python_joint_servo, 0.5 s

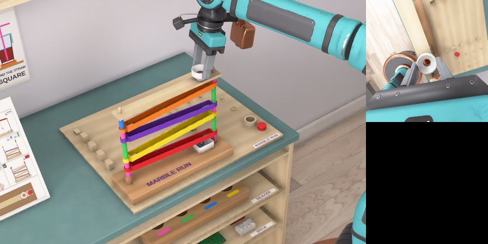R joints -16 -11 96 10 89 119, 528 172 308, 5 20 -98, 98 -22 0, 46. Camera -530 1051 1209, 63 -48 -62, -63 -77 -4
arm.servo_j([-0.273, -0.193, 1.670, 0.181, 1.562, 2.068])
arm.gripper.move(0.046)

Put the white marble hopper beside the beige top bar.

arm.servo_j([-0.272, -0.197, 1.698, 0.181, 1.538, 2.064])
arm.gripper.move(0.039)
